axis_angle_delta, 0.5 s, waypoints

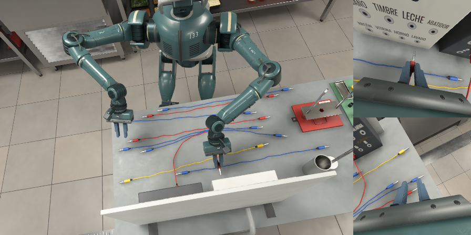R 555 -233 123, 58 -1 -82, 0 -100 1, 24. L 637 210 62, 55 16 -82, 27 -96 -1, 12. Base. Camera 949 135 1125, -44 -11 -89, -11 99 -7

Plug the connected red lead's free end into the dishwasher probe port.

right position: 0.0 0.0 0.0
left position: 1.1 0.2 -1.7; rotation: 0.00 0.00 -1.00 0.5; gripper: 0.0
base: 0.0 0.0 0.0
